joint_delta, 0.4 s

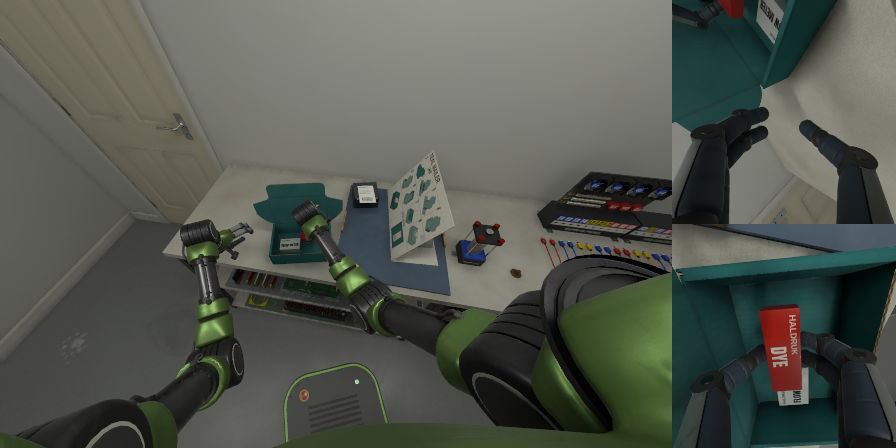R joints -22 26 74 -20 -66 -148, 658 -28 68, 0 0 -100, -99 14 0, 30, tips 0 -24 145, 12 23 146, -12 23 146. L joints 8 16 95 -1 -90 -64, 672 227 130, 61 -49 -63, -19 68 -71, 33, tips 0 26 146, 12 -25 147, -12 -25 146. Torso joints 644. Base. Head -12 52. Camera 108 -14 843, 60 -13 -79, -21 -98 0

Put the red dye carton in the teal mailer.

R500498430486569530485t500508498i500494498m500494499 L500500500500500500501t500500500i500500500m500500500 B500500500 E501500
